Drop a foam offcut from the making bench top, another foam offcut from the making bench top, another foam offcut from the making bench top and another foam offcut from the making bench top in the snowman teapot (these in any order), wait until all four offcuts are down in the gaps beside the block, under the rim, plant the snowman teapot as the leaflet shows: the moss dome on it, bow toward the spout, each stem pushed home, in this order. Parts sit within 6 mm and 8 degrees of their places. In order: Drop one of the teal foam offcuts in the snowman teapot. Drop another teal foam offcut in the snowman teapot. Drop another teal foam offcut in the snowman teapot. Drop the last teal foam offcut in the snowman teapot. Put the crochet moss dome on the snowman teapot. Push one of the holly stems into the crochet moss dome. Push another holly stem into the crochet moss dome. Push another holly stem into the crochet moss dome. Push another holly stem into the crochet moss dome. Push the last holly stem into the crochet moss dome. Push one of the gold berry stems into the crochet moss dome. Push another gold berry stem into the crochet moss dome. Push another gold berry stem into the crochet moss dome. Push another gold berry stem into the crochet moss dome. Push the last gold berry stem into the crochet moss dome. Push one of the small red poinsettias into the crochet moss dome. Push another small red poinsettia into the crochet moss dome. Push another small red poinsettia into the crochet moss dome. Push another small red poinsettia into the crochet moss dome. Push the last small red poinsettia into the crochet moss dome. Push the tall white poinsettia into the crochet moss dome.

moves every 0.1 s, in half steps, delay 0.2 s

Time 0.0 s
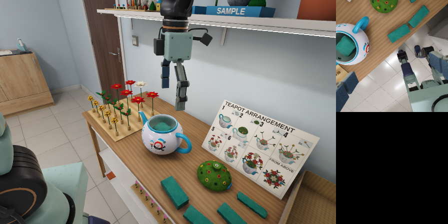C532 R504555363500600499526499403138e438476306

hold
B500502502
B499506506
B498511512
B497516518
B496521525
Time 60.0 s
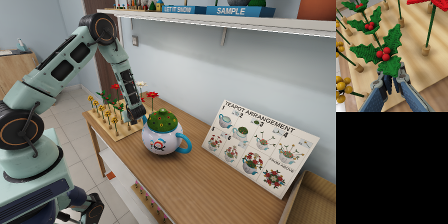C532 R442641459465564568589500546003e443514400

R500446500
R500474500
hold
hold
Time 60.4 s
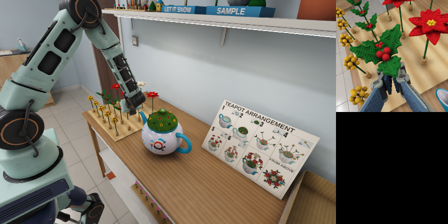C532 R442627458465565568589500546003e436502393

hold
R509488497494504506500
R521474488487510513500
R540456480478518522500
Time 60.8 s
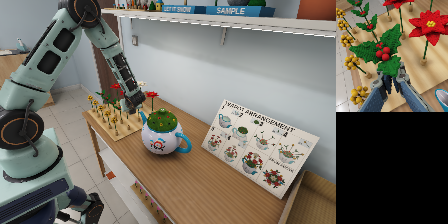C532 R442626458464564568589501546003e436501393

R555442475468526530500
R574432470461534535500
R591426469456540538500e489486487
R601428469456542537500e498500501
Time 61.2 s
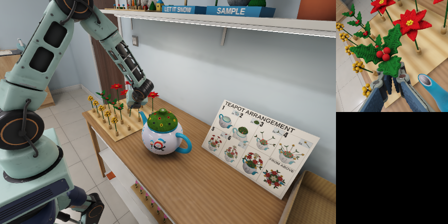C532 R452616454463570561593525528003e434496387

R605440472457540530500
R614446473460542524500
R618454474463542521500
R619466478466542518500
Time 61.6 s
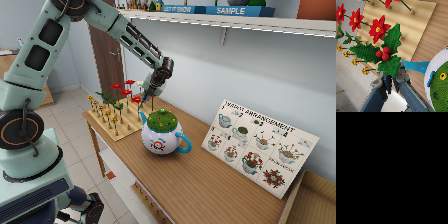C532 R475601447462579548586550486003e433495386

R626476478467542514500
R626488478470540510500e565566522
R621502477473540507500e569574516
R614520473476538504500e568576506
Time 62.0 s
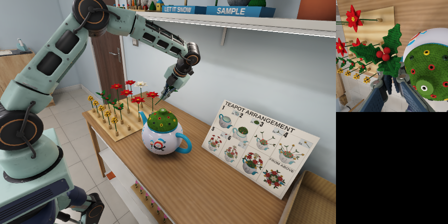C532 R502593441465586537569551448003e444505390

R600536470477536502500
R572544471482530498500
R548546475488522496500
R526538483493514498500
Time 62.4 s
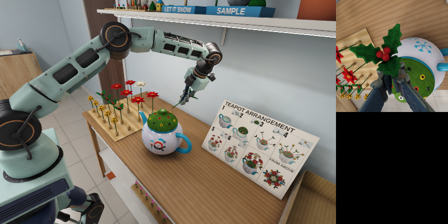C532 R525598434471591529549540423003e459521391

R509524490496508499500
R502512495
hold
hold
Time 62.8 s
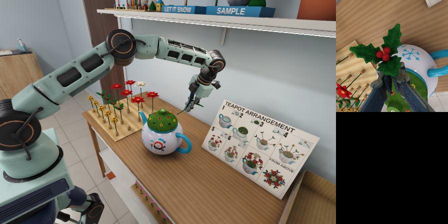C532 R529605430475593526542535416003e463526391

hold
R497502503
R493504505
R490504501
R489506498
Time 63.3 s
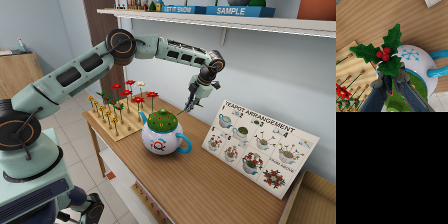C532 R529605430475593526542535416003e462526392

R490506497499500498500
R496502499
R496502499
hold
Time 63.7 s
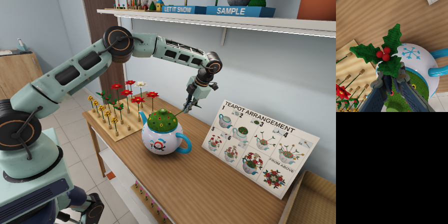C532 R527606430476593526542535416003e460524393

R496502499
R496504499
R490506497
R486508496
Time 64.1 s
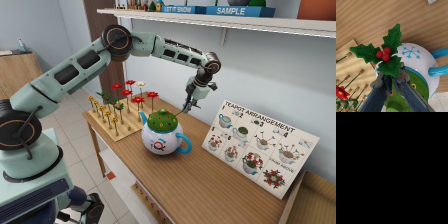C532 R526607430476594526542534416003e459523393

R482512496
R479514495
R483510495
R489506498
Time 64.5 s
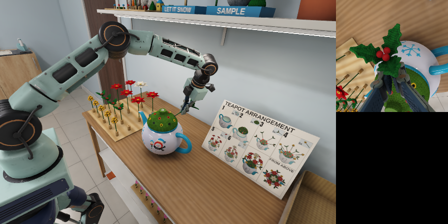C532 R523609430476594526543534416003e457521394

hold
hold
hold
R499500498500500500511
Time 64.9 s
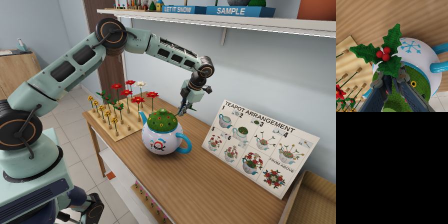C532 R521610429476594526543534416003e455519394

hold
R500500500
hold
R502496499
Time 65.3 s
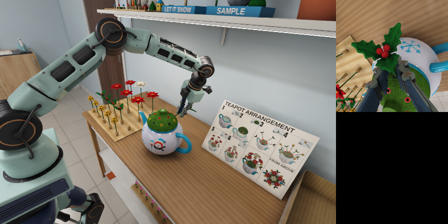C532 R521610429476594526543534416017e455519394

R503488497
R507474491
R511458488
R506442481502496499500e500484487
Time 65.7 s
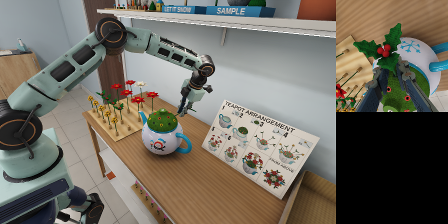C532 R521608428476594526543534416017e455519394

R498430475504488499500e492474482
R475432471509478497500e480456477
R448442467513464495500
R418460471519452493500
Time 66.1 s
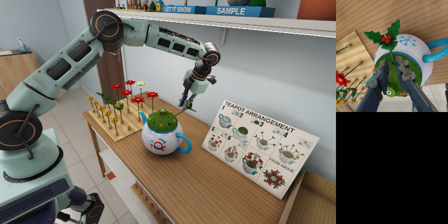C532 R521595424475593527548536420017e454515391

R395484483525444491500
R380508497526440491500
R376526509528440488500
R379540523530442488500e450464479
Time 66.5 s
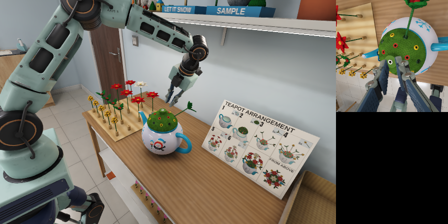C532 R502589419470590532575543450017e443499384

R385548534530444490500e465478491
R393556545530448490500
R398562554530452488500
R404566559530458488500
